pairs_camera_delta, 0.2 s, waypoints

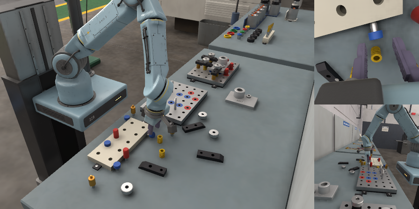R -22 97 968, -13 76 63, 56 -47 68, 37. Base. Camera 667, 0 -83 -56

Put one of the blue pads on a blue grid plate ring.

position x=+1 y=+16 z=+13 rotation rx=+0.0 ry=-0.1 rz=-0.1
